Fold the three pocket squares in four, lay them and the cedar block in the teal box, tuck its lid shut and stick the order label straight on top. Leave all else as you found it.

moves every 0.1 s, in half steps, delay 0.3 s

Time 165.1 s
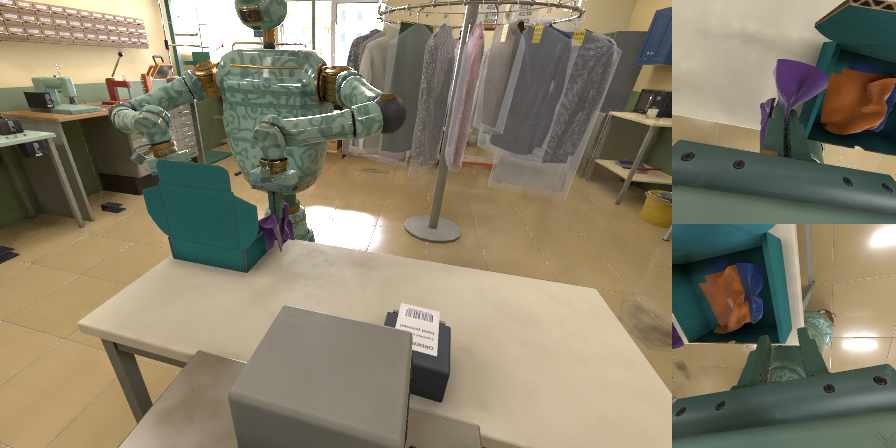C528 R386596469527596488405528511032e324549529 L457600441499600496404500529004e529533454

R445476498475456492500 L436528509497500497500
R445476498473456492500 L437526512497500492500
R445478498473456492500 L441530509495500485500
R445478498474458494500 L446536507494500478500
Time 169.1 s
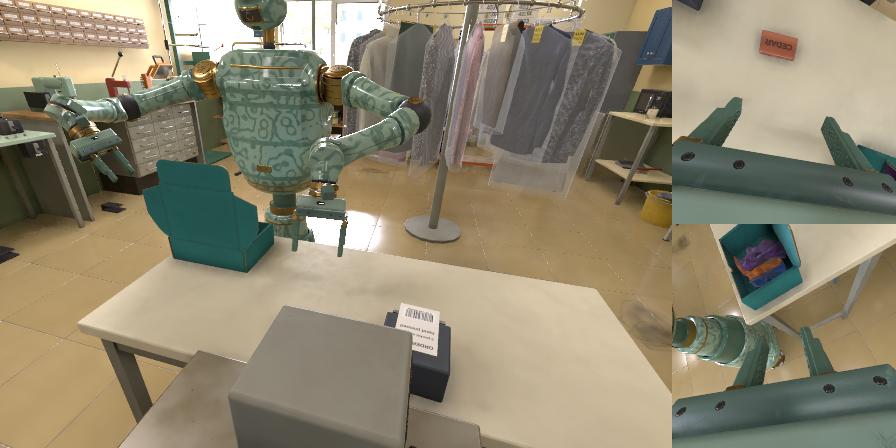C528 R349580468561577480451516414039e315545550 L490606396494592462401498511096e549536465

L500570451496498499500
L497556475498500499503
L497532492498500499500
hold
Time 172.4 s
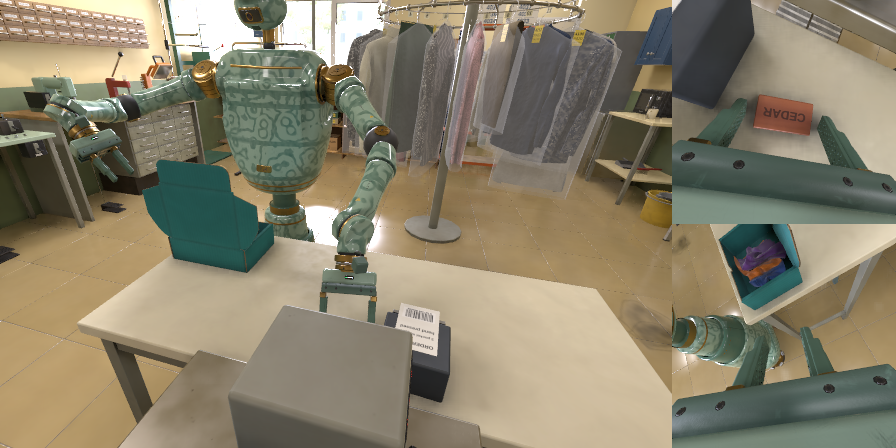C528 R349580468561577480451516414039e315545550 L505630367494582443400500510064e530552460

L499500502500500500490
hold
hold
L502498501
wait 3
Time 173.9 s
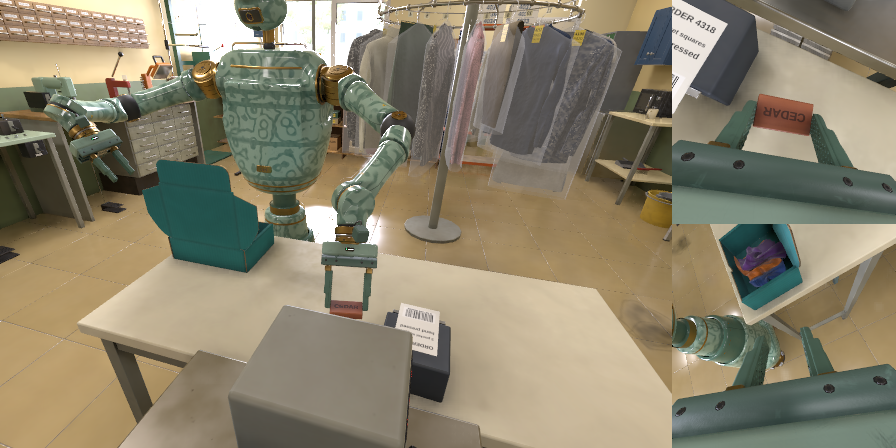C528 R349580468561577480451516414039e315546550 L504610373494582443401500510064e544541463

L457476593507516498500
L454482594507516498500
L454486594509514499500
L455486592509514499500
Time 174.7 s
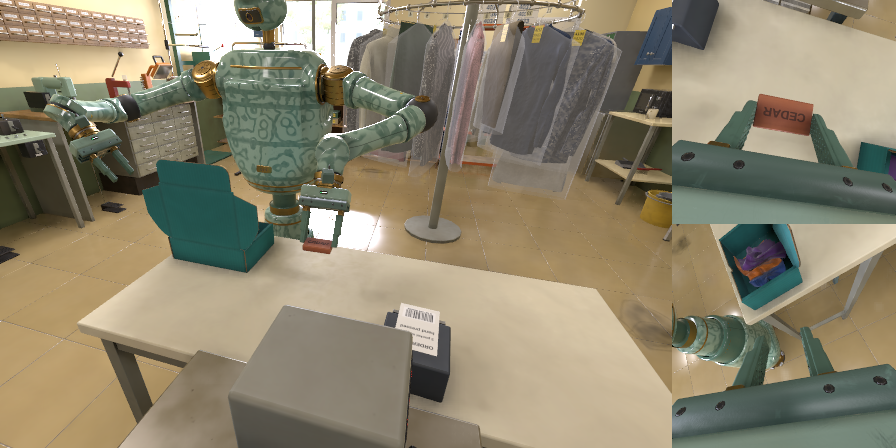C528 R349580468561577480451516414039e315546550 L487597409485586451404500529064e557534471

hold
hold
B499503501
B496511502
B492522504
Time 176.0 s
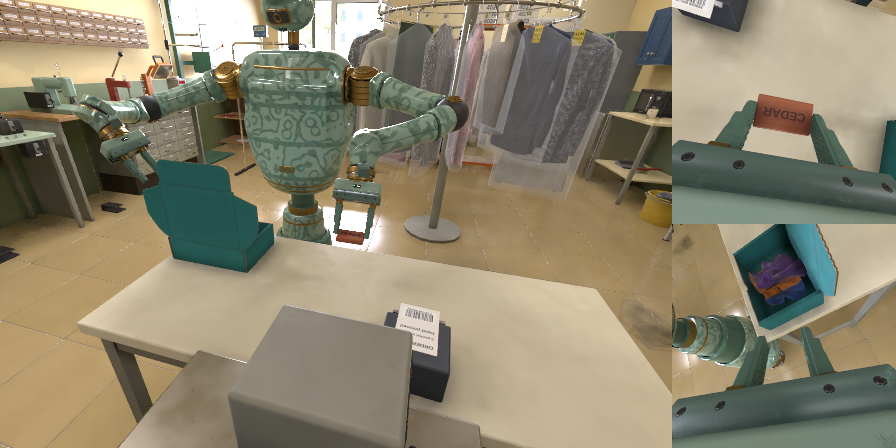C528 R375580466561577482454516413039e338546548 L514597414486587452404500528064e583534476

hold
hold
hold
hold
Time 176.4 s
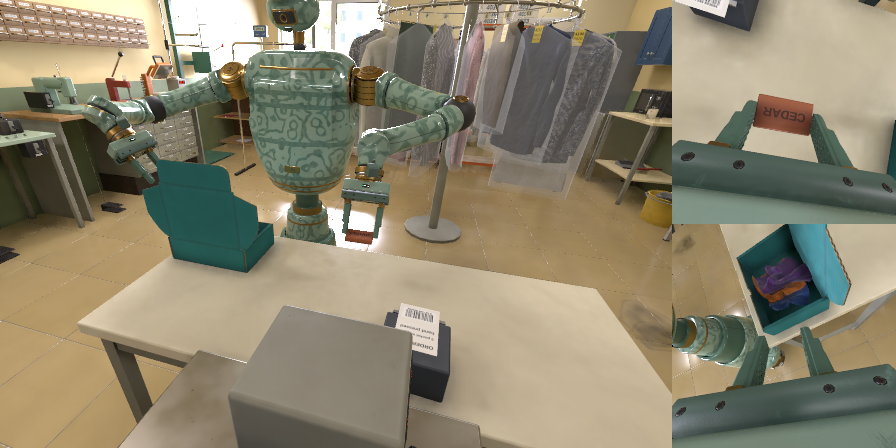C528 R375580466562577482454516413039e339546548 L513597414487587452404501528064e584534476

hold
L473500513
L446500528
L421502542
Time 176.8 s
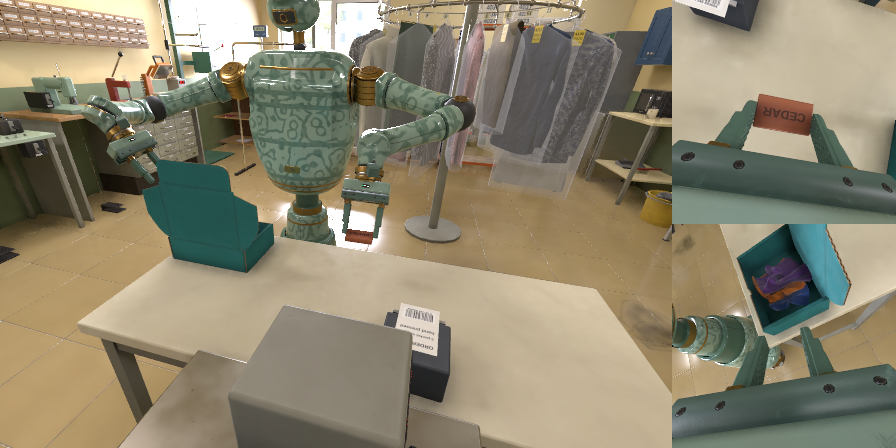C528 R375580466562577482454516413039e339546548 L514597414486587452404500528064e584534476

L403504550
L395502553
L395502553e420520451
L398502552
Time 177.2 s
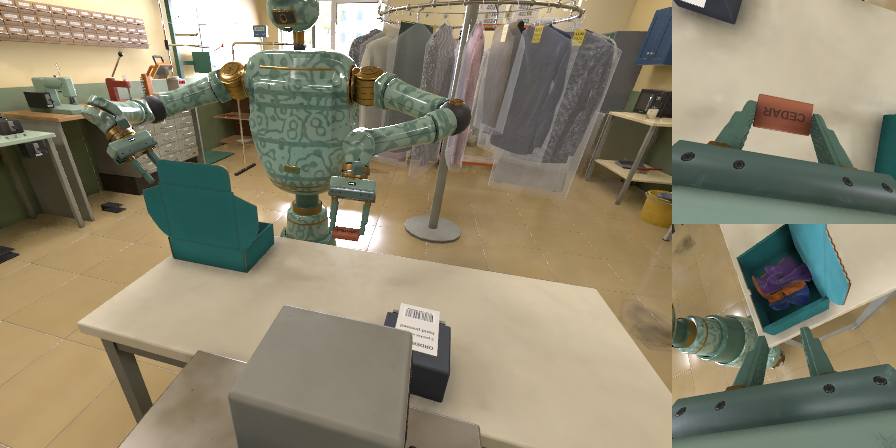C528 R376580466561577482454516413039e339546548 L501598421487587452404500528064e575538469

L397502549502502501500
L394504546
L391504543502500501500
L391504536502500501500
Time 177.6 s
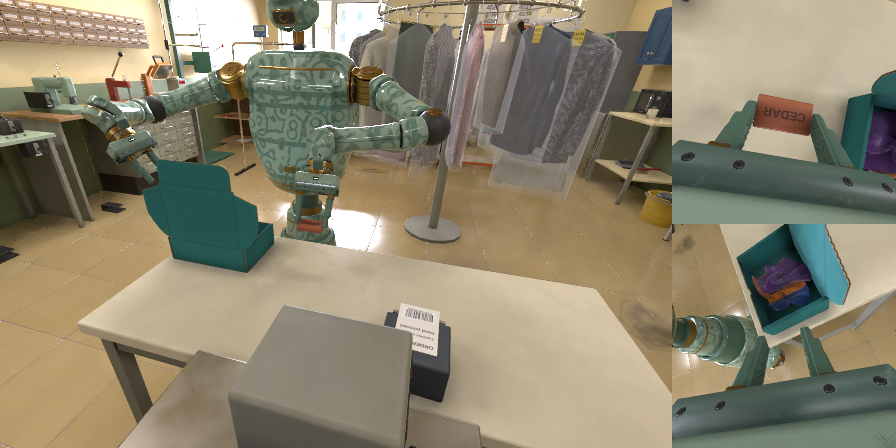C528 R375580466561577482454516413039e339546548 L476598433486587452404500528064e556543459

L389504531503500499500e382506488
L387504531504500500500e381502496
L392504528
L411504523502502501500
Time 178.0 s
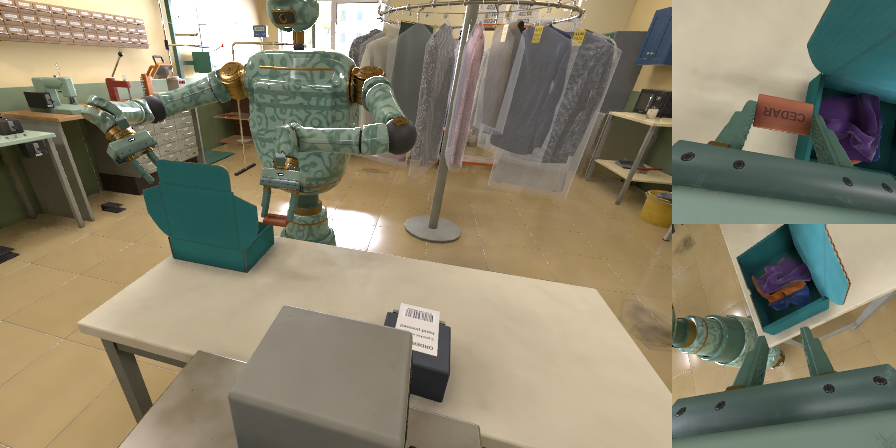C528 R375580466561577482454516413039e339546548 L455599441487587453404500528064e531546455

L438502516
L468500509
hold
hold
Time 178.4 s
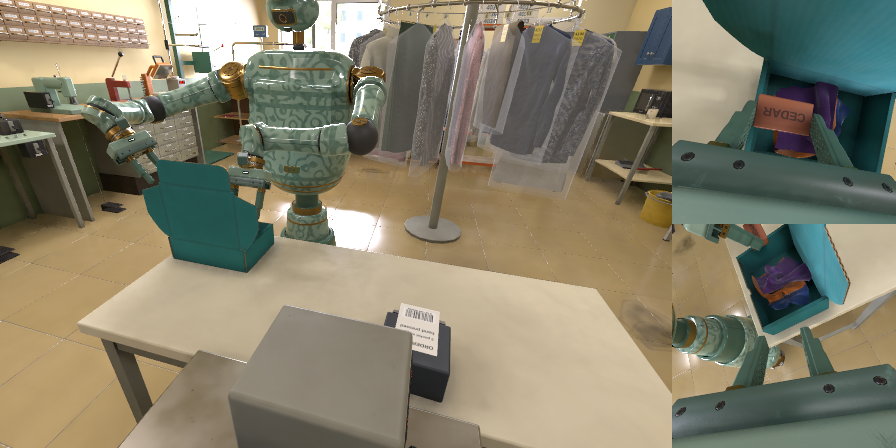C528 R375580466562577482454516413039e339546548 L433600446487588455404501528064e511547457

hold
hold
hold
hold
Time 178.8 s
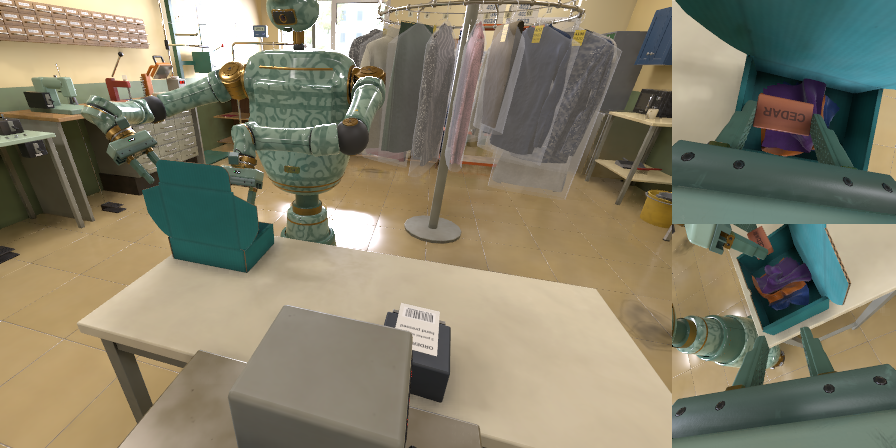C528 R375580466562577482454516413039e339546548 L431600447487588455404500528064e510547457

L502500501
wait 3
R494500478495496496500 L486520499497500501500
R486502454489492489500 L471546497495500502500
R477504427477484482500 L474576496495500502500
R473502412468478477500 L484594498
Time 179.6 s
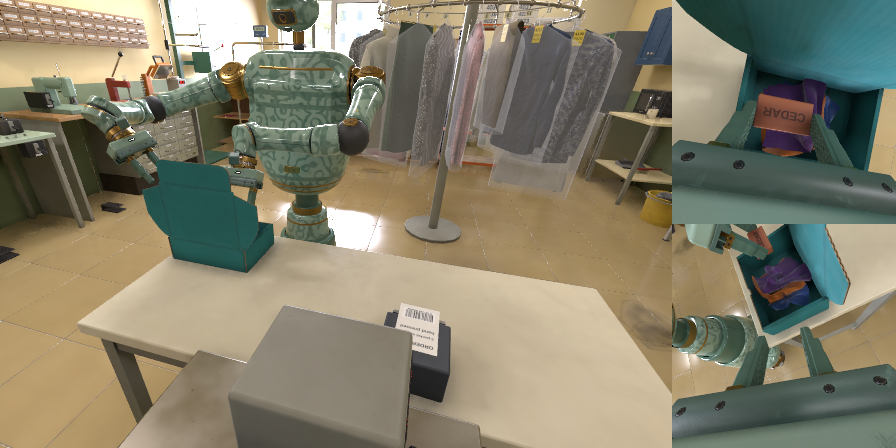C528 R375580463564575481456515411039e339546546 L429604447486588454404500528064e509549458

R480500421470480477500 L494586500
R486500443478488485500 L499562502499500502514e492522516
R492500471488494493500 L501530503e495508507
hold
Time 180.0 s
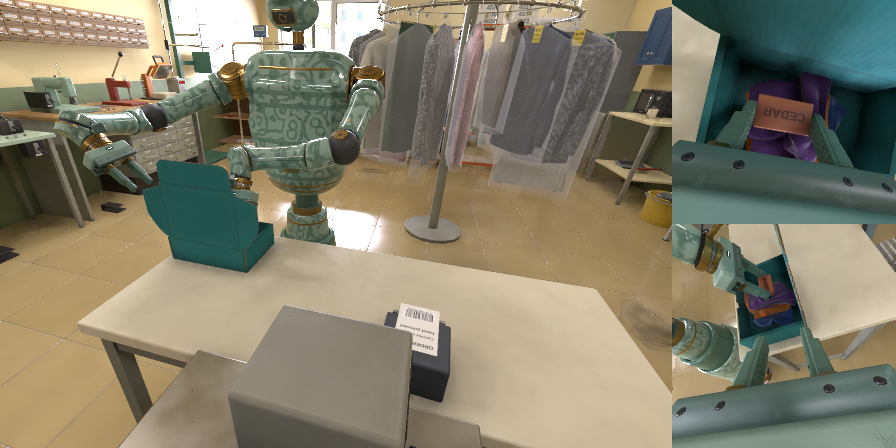C528 R369580448576561478469504405039e347551529 L426620446486587452404500528064e505558464

R500498500 L501496503
L502484501
L500450500
L503414499
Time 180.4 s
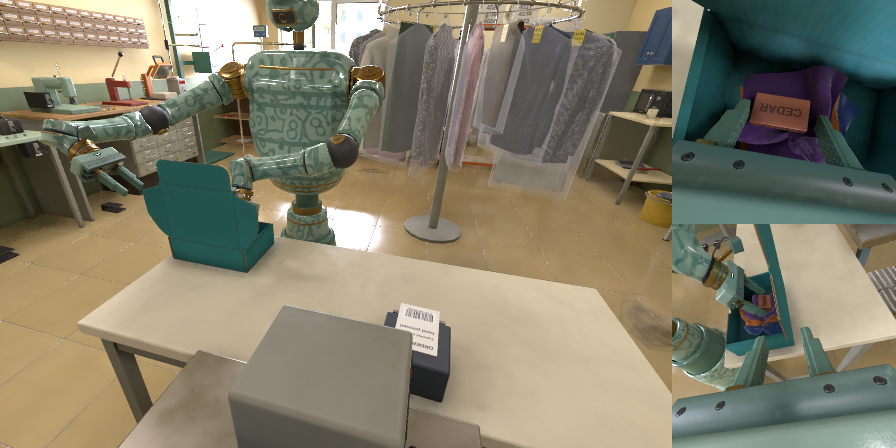C528 R368580444579557477472500404039e350551524 L426623446486587452404500528078e505559464

L514402497501506498500
L526410493501514496492e537450467
L538430491504532495500e558454467
L544444492509552495490
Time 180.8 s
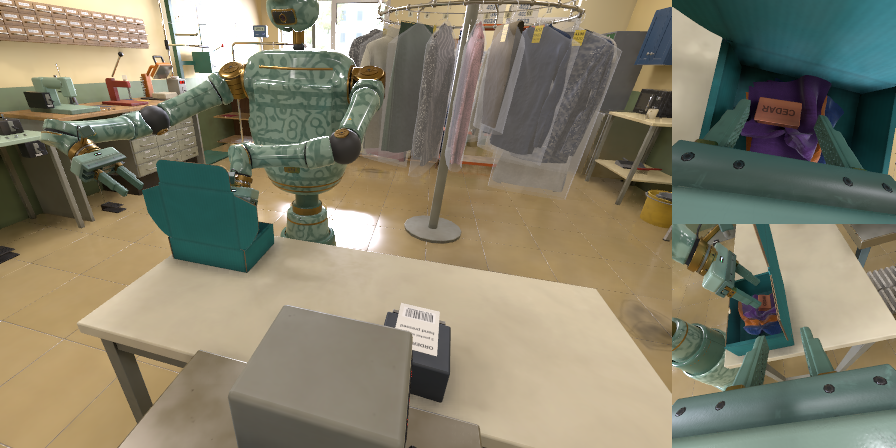C528 R368580444579557477472500404039e350551524 L428606446485587453405500531078e507552460

L552448493509560493500
L559446491509562493493
L565444489509562493500
L567444488509562493494
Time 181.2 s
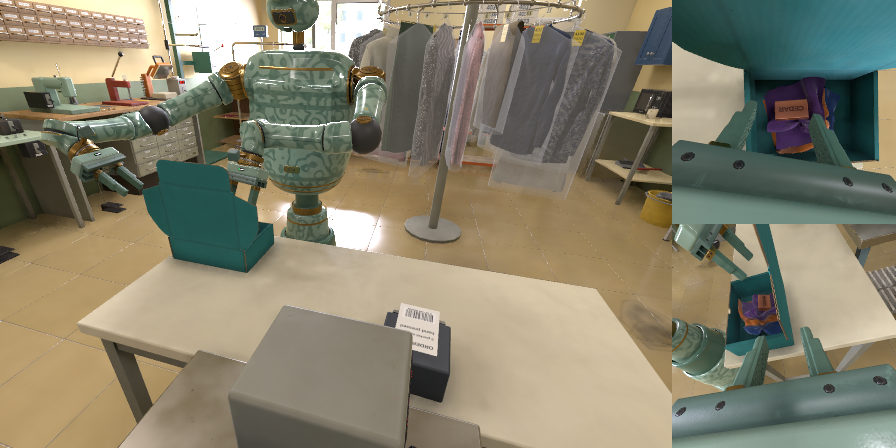C528 R369580444579557477472500404039e350551524 L438593444473590466423501564057e523544454

L566446490511562494500
L566446490511562494493
L563448488509560493500
L558450484509560493497
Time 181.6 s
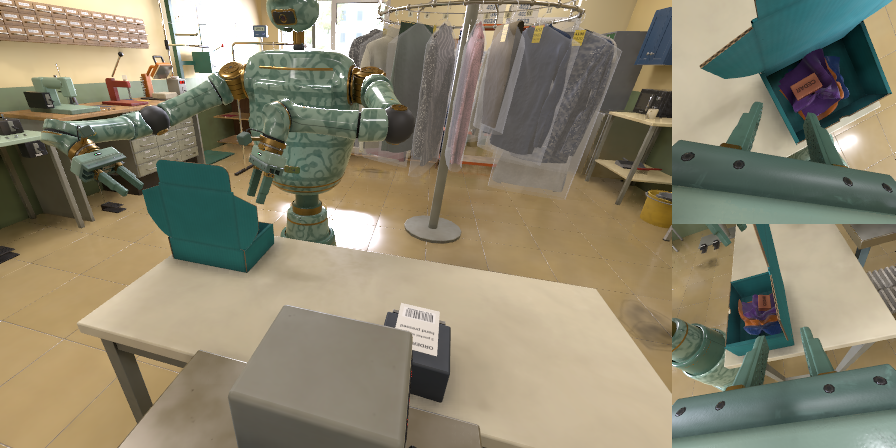C528 R368580444579557477472500404039e350551524 L452582442467593487459498591044e542537453

L540458471506558496500
L517464451502552501500
L487478430496544505500
L461492420493534508500
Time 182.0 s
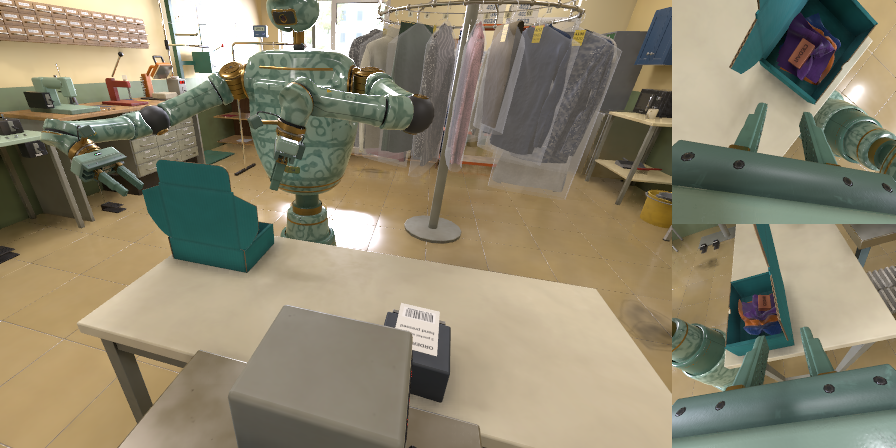C528 R369580444579557477472500404039e350551524 L462573438468595504497494600040e549531454

L457498429492524510500
L467500448493518508500
L482500474
hold
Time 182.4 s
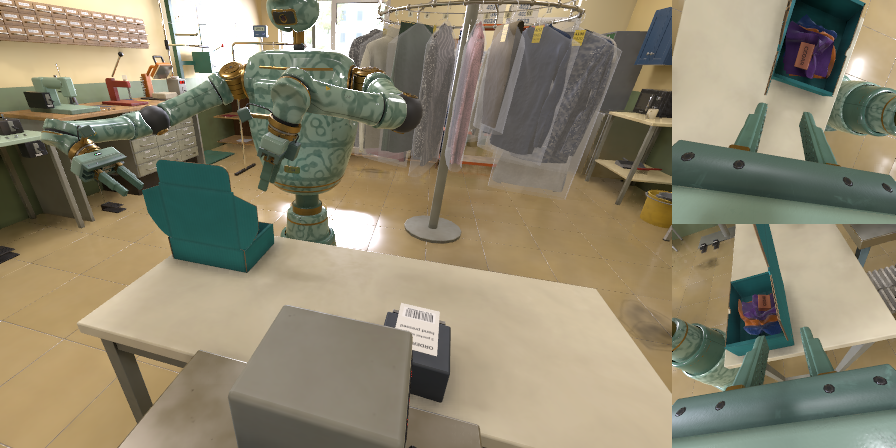C528 R368581444579557477472500404039e350551524 L456570422465593511524498597040e538532452

hold
L500500500
R503500499 L500502500
R512508496 L495512502
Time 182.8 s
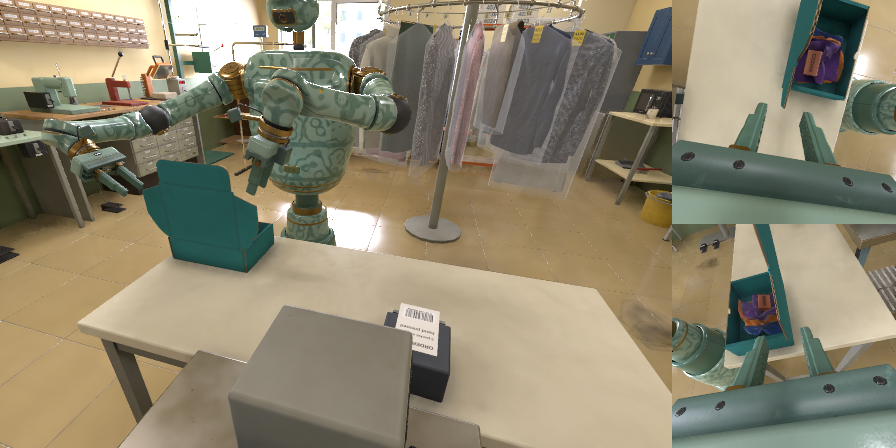C528 R368580444579557477472500404039e350551524 L454570419464593511528500596040e534532452

R524516494 L490526504
R533524492 L487540506
R541528488 L483548506
R544530487500498500500 L482550508
